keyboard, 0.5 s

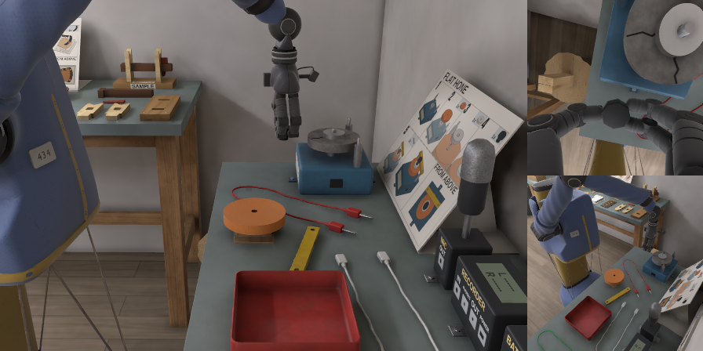R 50 431 1281, 0 100 0, 16 0 -99, 30, tips 0 -28 158, 15 25 161, -15 24 160. Base. Camera 538, 0 39 92, 100 0 0

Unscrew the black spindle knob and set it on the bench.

> a35 f75 w13 e9 x15 middle 0 -1 0
